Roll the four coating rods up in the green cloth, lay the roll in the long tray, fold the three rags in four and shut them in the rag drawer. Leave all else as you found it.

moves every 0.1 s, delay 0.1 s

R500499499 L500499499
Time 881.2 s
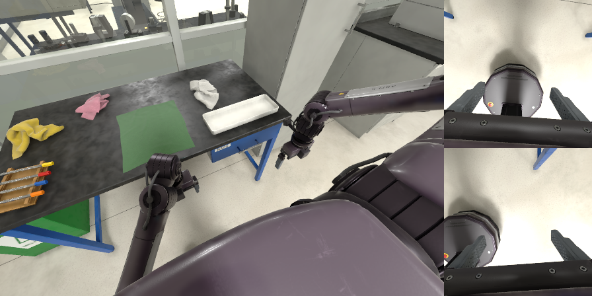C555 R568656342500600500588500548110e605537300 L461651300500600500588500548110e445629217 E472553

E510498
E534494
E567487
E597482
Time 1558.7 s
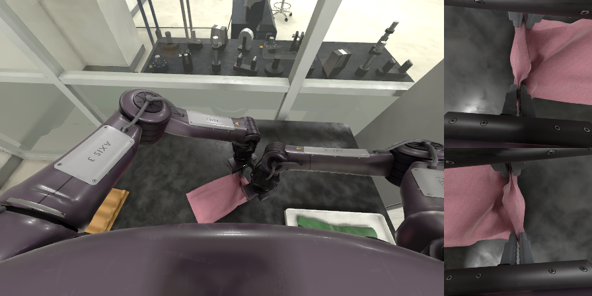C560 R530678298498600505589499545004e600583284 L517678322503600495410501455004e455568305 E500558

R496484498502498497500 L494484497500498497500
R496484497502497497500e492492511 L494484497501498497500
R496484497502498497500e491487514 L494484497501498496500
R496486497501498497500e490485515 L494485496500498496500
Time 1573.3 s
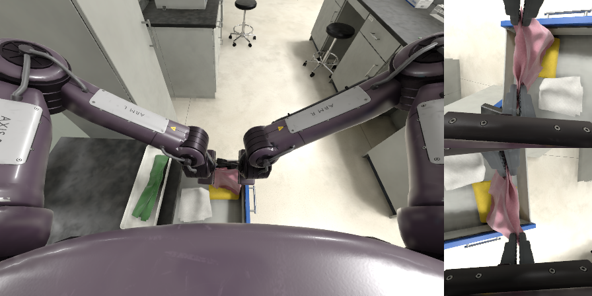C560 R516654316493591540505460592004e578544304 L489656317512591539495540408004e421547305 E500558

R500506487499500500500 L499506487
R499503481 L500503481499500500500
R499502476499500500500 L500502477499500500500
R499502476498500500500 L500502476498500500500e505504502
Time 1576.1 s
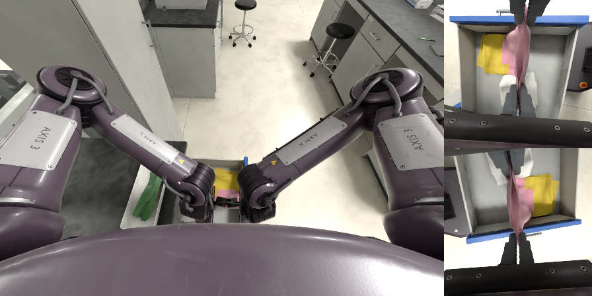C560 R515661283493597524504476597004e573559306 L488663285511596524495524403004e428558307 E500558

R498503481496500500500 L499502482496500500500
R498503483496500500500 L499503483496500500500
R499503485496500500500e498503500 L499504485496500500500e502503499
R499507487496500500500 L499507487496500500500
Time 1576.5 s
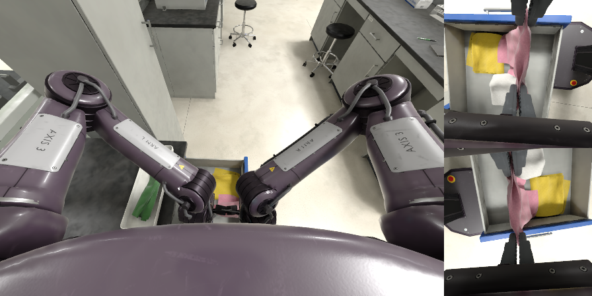C560 R515663276492598519505481598004e571562306 L488664277511598518495519402004e429561307 E500558

R499510489496500500500 L499510489496500501500
R500513490495500500500 L499514490495500501500
R500516491495500501500 L499516490495500500500
R500517491496500501500 L500517491496500500500
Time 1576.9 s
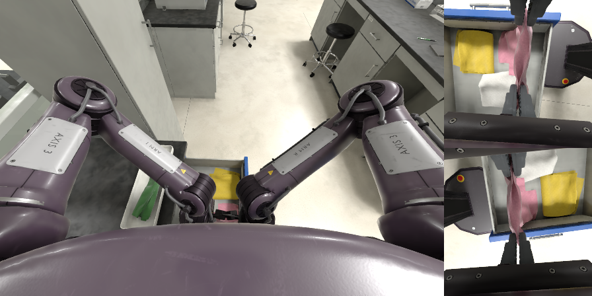C560 R514667271492599513505488599004e571565305 L487669273510599512495512401004e430564306 E500558

R499517491496500500500 L500517491496500500500
R499516490495500499500e504515495 L499516491495500500500e492514495
R499515491495500499500e508518493 L499514491495500500500e488518492
R499515491495500499500e506515494 L499514491495500501500e492516494
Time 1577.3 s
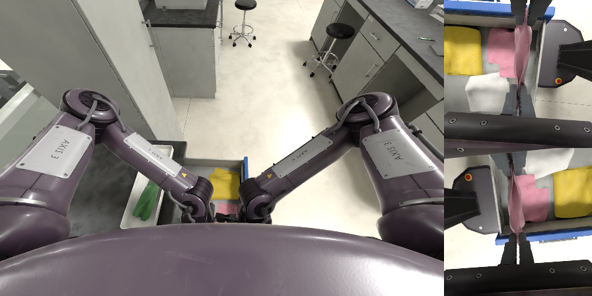C560 R514675267492600506504495600004e573571303 L487677269510599505495506400004e427570305 E500558

R500515491495500499500 L499514491495500501500
R500513492495500499500 L500513491495500501500
R500511493496500499500 L500511493496500501500e496512495
R499507495 L500508495497500500500e493512494
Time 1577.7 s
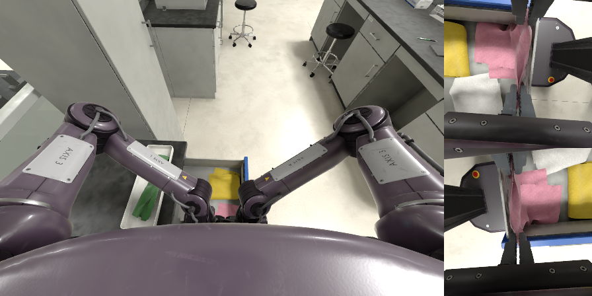C560 R514682263494600498504503600004e574577301 L487683265509600497495498400004e426576303 E500558

R499504496498500500500e504507496 L499504497498500500500e493509494
R500502498e506505496 L499501498
Re503501498
hold
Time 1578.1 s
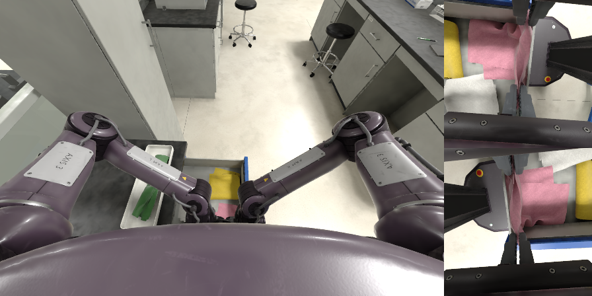C560 R514684262494600495504506600004e575580300 L487685264508599494495495400004e423580301 E500558

hold
L500500499
R500499499 L500499500
R500497500501500500500 L500497500501500500500
R500494502502501500500 L500494502502500500500
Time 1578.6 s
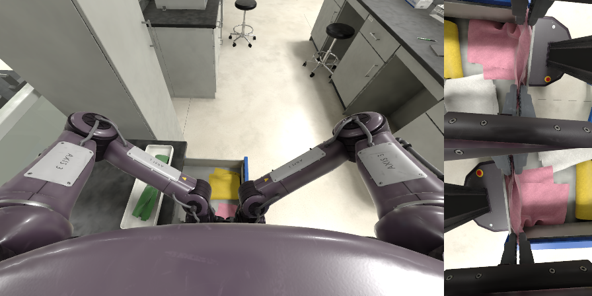C560 R514684262494600495504506600004e576580300 L487686264508599494495495400004e423580301 E500558

R500491505503500500500 L501491504503500500500
R500488507504500501500 L500488506503500499500
R500486508505500501500 L501486508504500499500
R500485508505500501500 L501485509505500499500
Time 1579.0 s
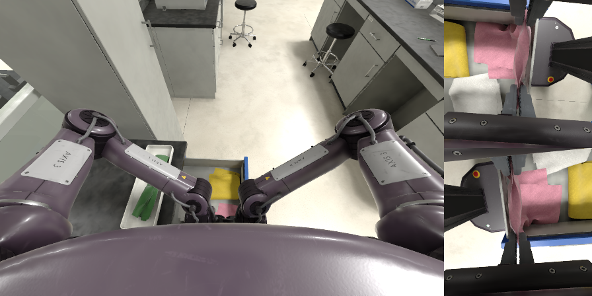C560 R514679265493600500505500600004e576577301 L487681267509600499495499400004e422577302 E500558

R500485509505500501500 L500485509505500499500
R500486509505500501500 L500485510505500499500
R501487510505500500500 L501485509504500500500
R501487510504500500500 L501485510504500500500
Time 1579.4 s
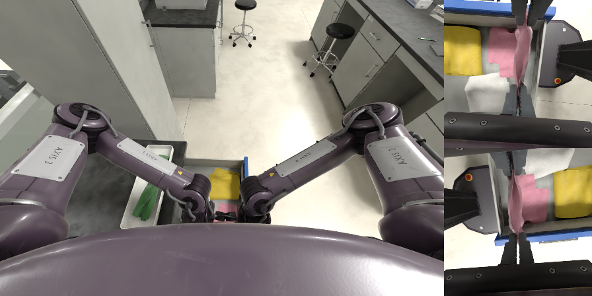C560 R514673269492599508505493600004e578573302 L487675271511599506495507400004e422573303 E500558

R500487510504500500500 L500486510504500500500e501487504
R500487511504500500500 L500486510504500500500
R500488511504500499500e498488505 L500486510504500500500
R500488511504500499500e497488504 L501486511505500500500
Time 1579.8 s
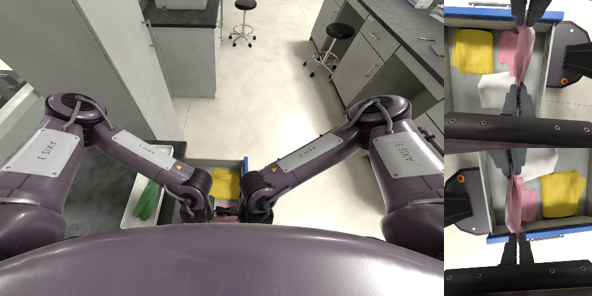C560 R514668274492599513505488599004e578570302 L487669275511599511495512401004e422569304 E500558

R500488510504500500500e500489502 L500486511505500500500
R500488511505500500500 L500486511504500500500
R500488511505500500500 L500486510504500500500
R500488510504500500500 L500486511505500500500
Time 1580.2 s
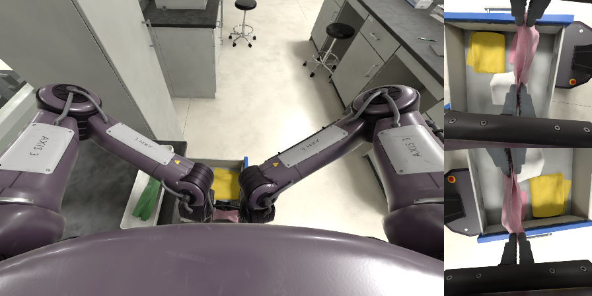C560 R514662280492598520505480598004e577564304 L487662281511598519495519402004e422564305 E500558

R500489510504500499500 L501487511504500499500
R500489511504500499500 L501487510504500499500
R500490509503500500500 L500488509504500500500
R500493506503501500500 L500491507503500500500
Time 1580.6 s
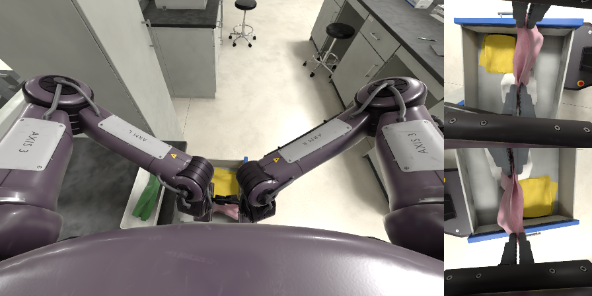C560 R514658284493596525504475597004e576561304 L488657286512596524495525403004e421561305 E500558

R500495504 L500494505502500500500
R500497502501500500500 L500496502
L500498500
hold
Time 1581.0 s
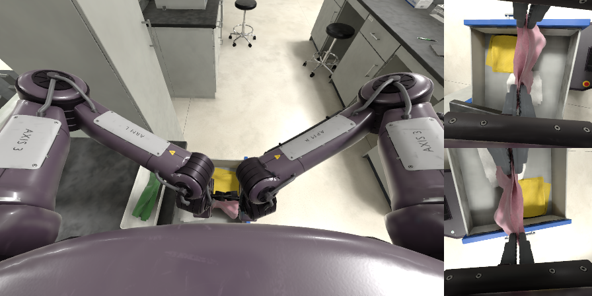C560 R515656287493596528505472596004e576560305 L488654289512596527495527404004e421559305 E500558

hold
hold
hold
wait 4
R499497500 L500498500
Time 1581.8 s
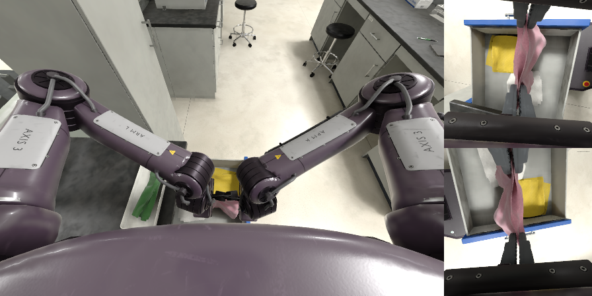C560 R515656287493596528505472596004e577560305 L488654289512596527495527404004e421559305 E500558

R499494502501500500500 L500495502501500500500
R499491505502500500500 L499492505502500500500
R500487508502500499500 L499489508503500500500
R499485511503500499500 L499487510503500500500
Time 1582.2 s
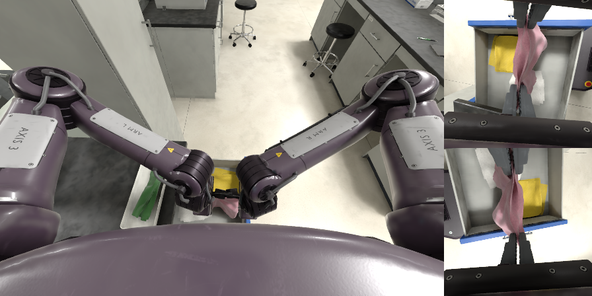C560 R514653289493595529505471596004e576558305 L487652291512595528495529404004e421557305 E500558

R498485513503500500500 L499487512503500500500
R499488514503500500500 L499490514503500500500e494489499
R499491515503500500500 L499493514503500500500
R499494516503500500500 L499495515503500500500
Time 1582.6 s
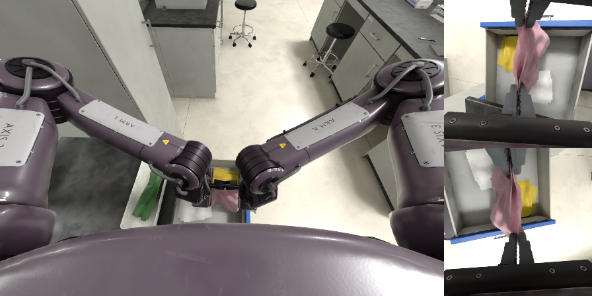C560 R514647295493594534505467594004e578553305 L487647297512594533495533406004e419553305 E500558

R499497517502500500500e507494498 L499497516
R499498517502500500500e506493497 L499499517502500499500
R500498518502500500500e507495498 L500499518503500499500
R500498519502500500500e509499497 L499499519503500500500
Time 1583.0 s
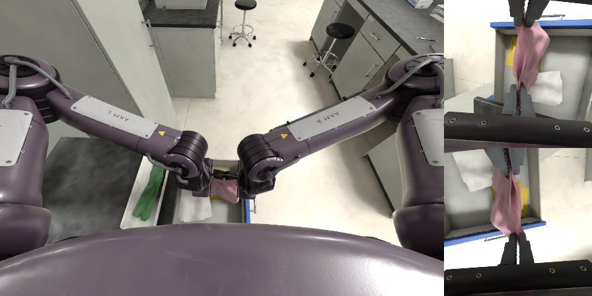C560 R513646303493593537505464593004e580551304 L486646305512593535495536407004e415551303 E500558

R500498519502500500500e508500497 L500498520
R500499519502500500500e505499499 L500499519502500500500
R499499520503500500500 L500499519
R499498519 L499499519502500500500
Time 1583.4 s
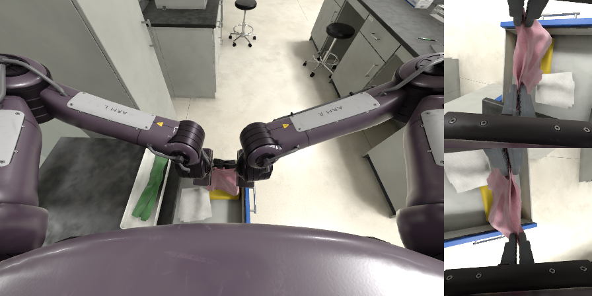C560 R513645312493592539505461592004e582550302 L486646314512592538495539408004e413550302 E500558

R500498519502500500500 L499499519502500499500
R500500521 L500501520502500500500
R499502521501500500500 L500502521502500500500e500499501
R500503521501500500500 L500504521e500499501
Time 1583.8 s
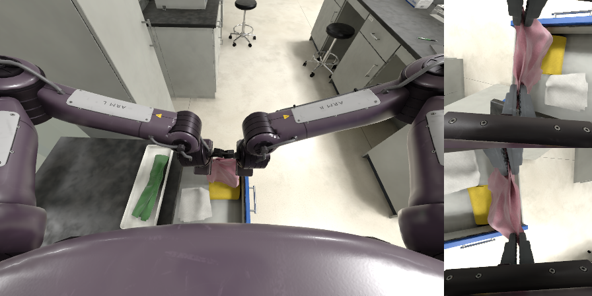C560 R513645322493591541505459591004e584550302 L486646323512591540495541409004e411550301 E500558

R500505519 L500505519
R500507512501500500500 L500507512
R500509505 L500510506
R500513502500500500500 L500515502
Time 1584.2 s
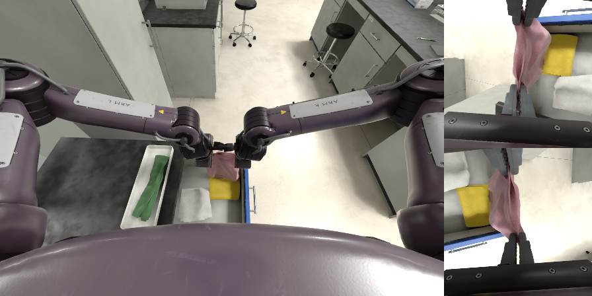C560 R513649329494590542504458591004e584551301 L486650330512590541495542409004e411552301 E500558

R500517499 L500519499500500500500
R500515497499500500500 L500517498499500500500
R499510495 L500511495
R500506489498500500500 L500506488499500500500
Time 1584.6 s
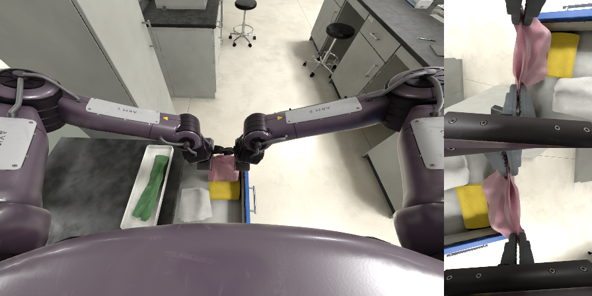C560 R513656329494591541504459591004e583555302 L486658331512591540495541409004e412556302 E500558

R500504482e499502501 L500504481498500500500
R500502477499500501500e499501501 L500503477e501501500
R499502474498500501500 L499502476499500500500e502501500
R500502476498500500500 L500501477498500500500e501501501
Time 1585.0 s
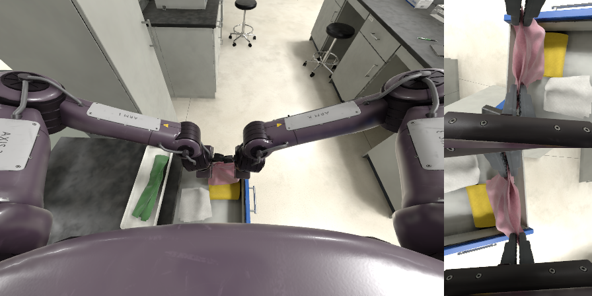C560 R513657321493592539505461592004e583556302 L486659323513592538495539408004e412557302 E500558

R500502478 L500502479
R500502479498500500500 L500502480498500501500
R499502479 L500502479
R500501479498500500500 L500501479498500500500
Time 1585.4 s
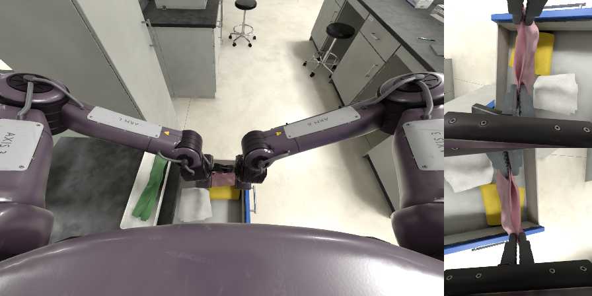C560 R513658312493593536505464593004e583558302 L486660313512593535495536407004e413558302 E500558

R500501479498500500500 L500501479498500500500
R499502480498500500500 L500502480498500500500
R499504480498500500500e494504501 L500503481498500500500
R500506481498500500500e495503502 L500505482498500500500
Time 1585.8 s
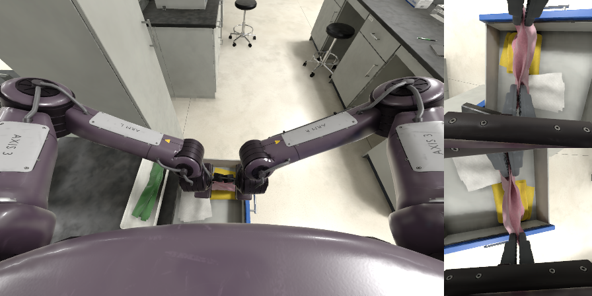C560 R513659303493594533505467594004e581560303 L486661305512594532495533406004e414561302 E500558

R500508482497500500500 L500508482497500500500
R500510482497500500500 L500511482497500500500
R500512483497500500500 L500512482497500500500e504507500
R500512483497500500500 L499512482497500500500
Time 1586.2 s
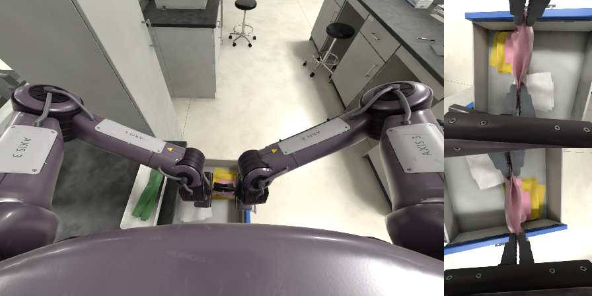C560 R513664295493595529505471596004e579563303 L486665297512595528495529404004e415564302 E500558

R500510482496500500500 L500510483497500500500
R499509481496500500500 L500509481496500501500
R499508481496500500500 L500508481496500501500
R500506482497500501500 L500507482496500500500
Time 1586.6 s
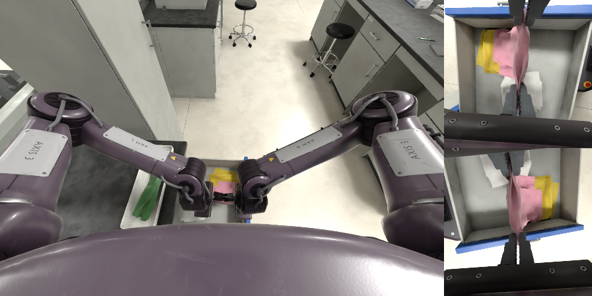C560 R513669288493597524505477597004e578568303 L486670290511597523495524403004e417568302 E500558

R500505484497500501500 L500505484497500500500
R500503489498500500500 L500503489498500500500
R500502493498500500500 L500501493
R500501496499500500500 L500500496499500500500
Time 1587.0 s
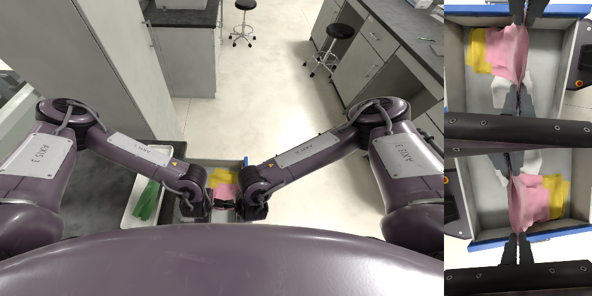C560 R513671282492598520505480598004e578571302 L486673284511598519495520402004e417571302 E500558

hold
hold
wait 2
R499498498 L500499499
R499497497 L499498497
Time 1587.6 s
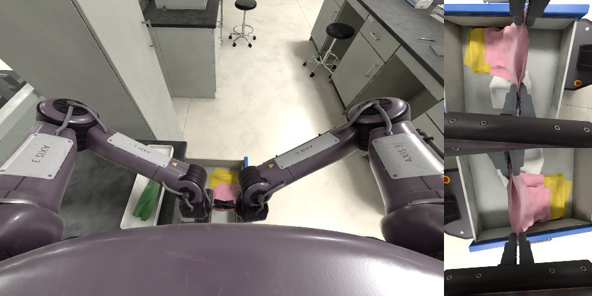C560 R513671282492598519505481598004e578571302 L486673283511598518495519402004e417572302 E500558

R499496495 L499496495
R499496494 L499495494
R498495492499500500500e495497503 L498495492499500500500e501496501
R498494491 L498494491
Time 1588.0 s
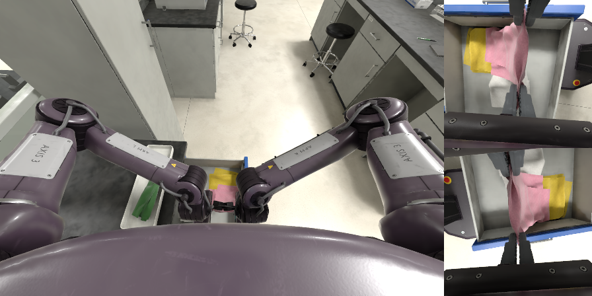C560 R512669280492598519505481598004e577571302 L485671282511598518495519402004e417572302 E500558

R499494491499500500500 L498494491499500500500
R498494490499500500500 L499494491499500500500
R498494490498500500500 L499494490498500500500
R498494490 L498495490
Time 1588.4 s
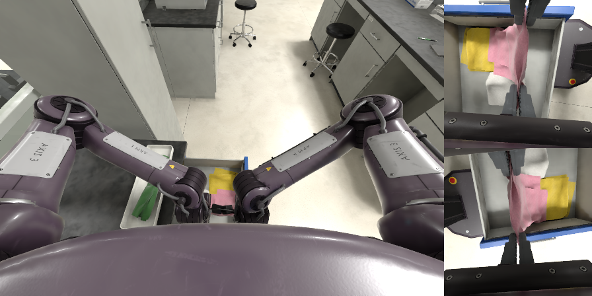C560 R511667276492598517505483598004e575571303 L485668278511598516495517402004e417570302 E500558

R499495491499500500500 L498496491498500501500
R499496492498500500500 L499496491
R499497494 L500497493499500500500
R500498496 L500498496
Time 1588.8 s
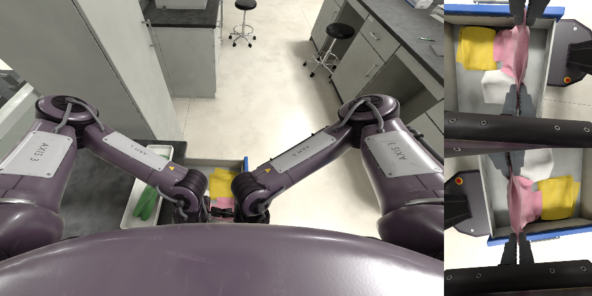C560 R511665273492599515505486599004e573571304 L484667274511598514495514401004e418570302 E500558

hold
R500500498
L500500499
hold
hold
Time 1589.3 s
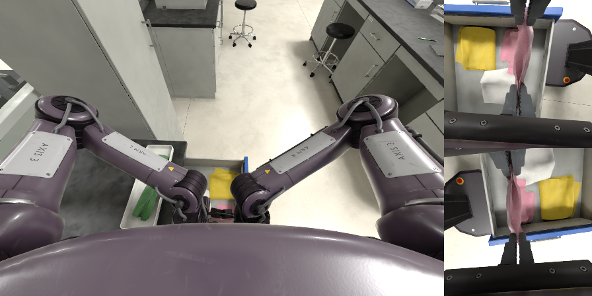C560 R511665272492599515505486599004e573571304 L484667274511598514495514401004e418570302 E500558

hold
hold
R500501499 L500501498499500500500
R500503498499500500500 L500503497
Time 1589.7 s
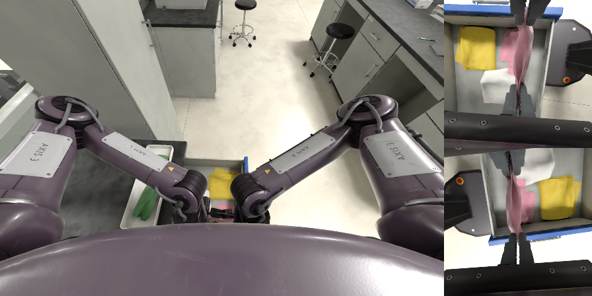C560 R511665272492599515505486599004e573571304 L484667274511598514495514401004e418570302 E500558

R500507496498500499500 L501507496498500500500
R501510495497500499500 L501510496497500500500
R501513494496500500500 L501512495496500500500
R501515494496500500500 L501514494496500500500
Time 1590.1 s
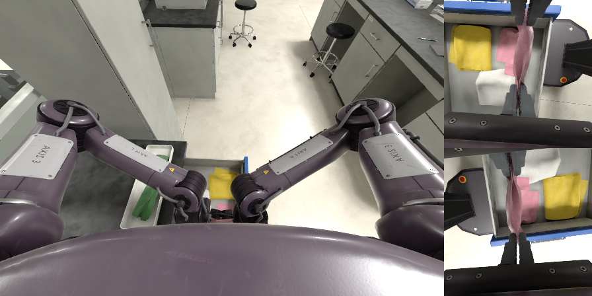C560 R511669271493599511505489599004e573573303 L484670273511599510495510401004e417572302 E500558

R502515494496500500500 L502515493496500500500
R502515494496500500500 L502515493496500500500e502505499
R502515493495500499500 L502515492495500501500
R502515492494500499500 L502514492494500501500
